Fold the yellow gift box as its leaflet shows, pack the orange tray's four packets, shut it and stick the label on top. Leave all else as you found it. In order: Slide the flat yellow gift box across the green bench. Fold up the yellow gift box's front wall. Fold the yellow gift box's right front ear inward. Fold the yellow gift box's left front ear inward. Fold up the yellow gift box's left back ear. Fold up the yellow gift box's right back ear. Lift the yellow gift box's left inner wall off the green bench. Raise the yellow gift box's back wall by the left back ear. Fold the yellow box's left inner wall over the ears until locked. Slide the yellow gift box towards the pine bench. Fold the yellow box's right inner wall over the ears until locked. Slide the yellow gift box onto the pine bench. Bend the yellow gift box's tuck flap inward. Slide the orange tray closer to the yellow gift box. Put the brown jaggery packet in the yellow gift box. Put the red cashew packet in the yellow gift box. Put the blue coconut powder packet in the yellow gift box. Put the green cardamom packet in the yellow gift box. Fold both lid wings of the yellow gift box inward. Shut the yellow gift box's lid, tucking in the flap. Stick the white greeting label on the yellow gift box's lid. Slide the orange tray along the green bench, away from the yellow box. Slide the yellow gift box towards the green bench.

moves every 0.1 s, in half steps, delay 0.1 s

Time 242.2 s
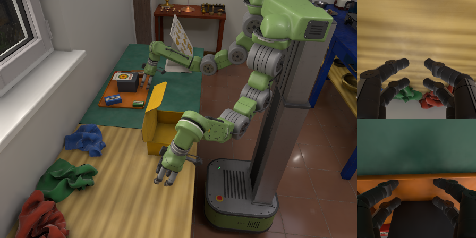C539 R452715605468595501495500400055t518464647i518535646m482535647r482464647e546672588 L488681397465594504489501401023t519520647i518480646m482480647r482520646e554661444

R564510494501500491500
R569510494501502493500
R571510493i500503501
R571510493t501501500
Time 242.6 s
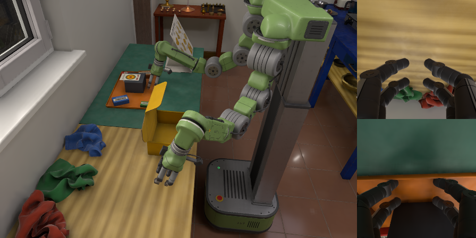C539 R464715603473596501493499400055t518463647i518535647m482535647r482464647e552675587 L488681397465593504489501401023t519520647i518480646m482480647r482520646e554661444

R572510492502502495500
R572510492501502493500i500504501
R571510493
R571510493500500496500t501500500
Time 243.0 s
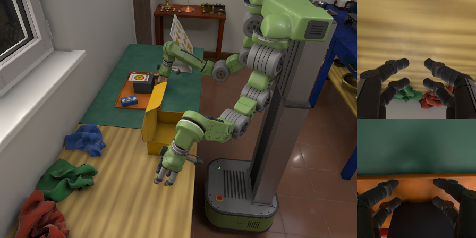C539 R477715601474597501492499400055t518464647i518535647m482535647r482464647e563679585 L488681397465594504489501401023t519520647i518480646m482480647r482520646e554661444

R572510492500502496500
R572510492502502495500
R571510493501502493500
R571510493
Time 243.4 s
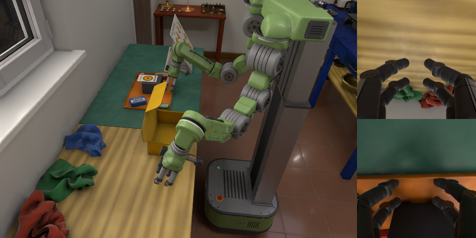C539 R490715599476597502491499400055t518464647i518536647m482535647r482464647e574681583 L488681397465594504489501401023t519520647i518480646m482480647r482520646e554661444

R571508493
R571508493500500496500
R569508494502502495500i500503500
R562508494t501499500
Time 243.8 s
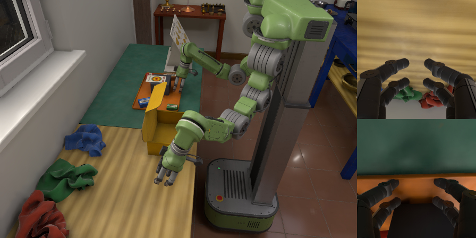C539 R503715598477597501490499401056t519465647i518536647m482535647r482464647e586682580 L488681397465594504489501401023t519520647i518480646m482480647r482520646e554661444

R552508496500500496500
R542504498
R528480500e512500497
R515454500
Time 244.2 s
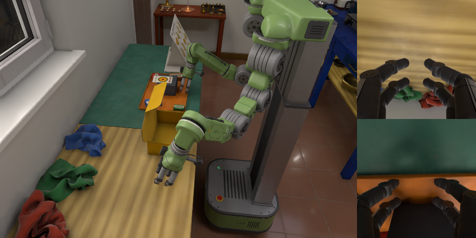C539 R512715597479598502489499401056t519465647i518537647m482535647r482464647e594682578 L488681397465594504489501401023t519520647i518480646m482480647r482520646e554661444

R504434500t500499500i500501500
R501434502t499500500i500498500
R501434502
R501440502500500500500
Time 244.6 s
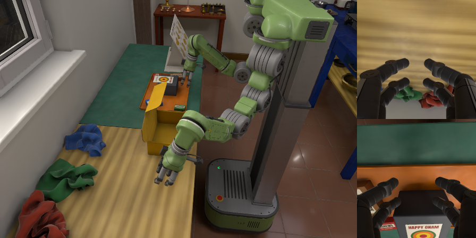C539 R513702597479598502489500401058t519464647i518538647m482535647r482464647e592678579 L488681397465593504489501401023t519520647i518480646m482480647r482520646e554661444

R501462502
Ri500499500
R503498501
hold
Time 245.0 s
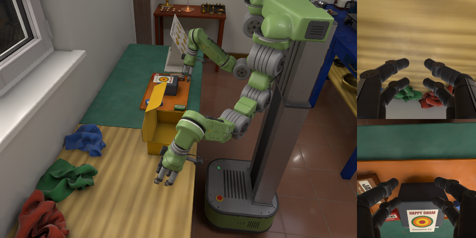C539 R512695596479598502489500401057t518464647i518536647m482535647r482464647e590672579 L488681397465593504489501401023t519520647i518480646m482480647r482520646e554661444

R501498502
R501490502e498492501 L503488501e500490500
R503474501e498478501 L503472501e500474500
R503458501e498462501 L503456501e499460498
R503448501e498452501 L503448503e499452498
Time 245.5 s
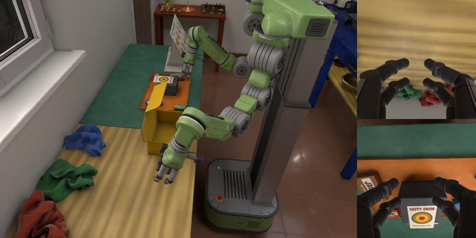C539 R512691596479598502489500401057t518464647i518536647m482535647r482464647e590670579 L488677396465593504489501401023t519520647i518480646m482480647r482520646e554658444

R503450501e498450501 L503448501e500452500
R503456503e500454500 L503454501e500456500
R501464502e500462500 L501462502e500462500
R501480502e500476500 L501478502e503474503
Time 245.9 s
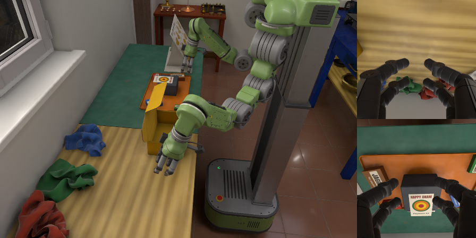C539 R512680597479598502489500401057t518464647i518536647m482535647r482464647e590660579 L488667396465593504489501401023t519520647i518480646m482480647r482520646e554648444

Le501490504
L503498503
hold
hold
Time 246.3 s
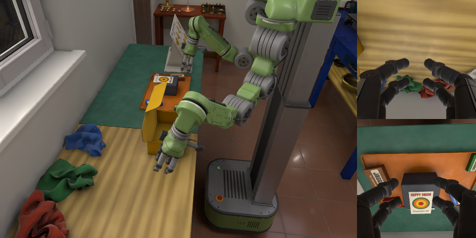C539 R512679596479598502489500401056t518464647i518536647m482535647r482464647e590657579 L488665397465593504489501401023t519520647i518480646m482480647r482520646e554645445

R501500508m500501500r500499500
R489506543500496500500t500494500i500506500m500507500r500494500e480494508
R475514583499490498500t500490500i500510500m500511500r500489500e461490520
R468518603499488498500e450488531
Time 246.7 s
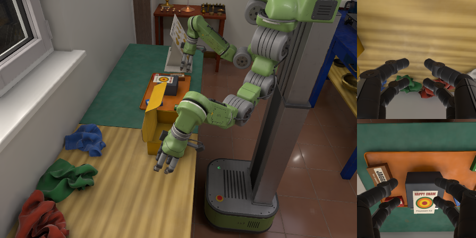C539 R510680602480598502492500400062t518461647i518539647m482539647r482462647e588656580 L488665396465593504489501401023t519520647i518480646m482480647r482520646e554645445

R469520605501488497500e447492539
R469520605501488497500e445496546
R471524600502488499500
R482546572502492499500
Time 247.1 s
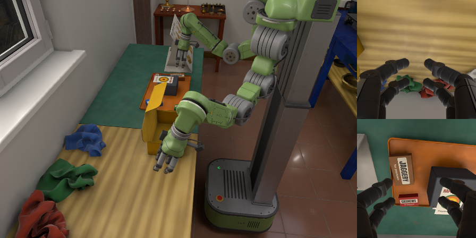C539 R503685625483598499501499400076t518454647i518546647m482546647r482454647e577654588 L488665397465593504489501401023t519520647i518480646m482480647r482520646e554644445

R492566540
R498548516
hold
R502500499
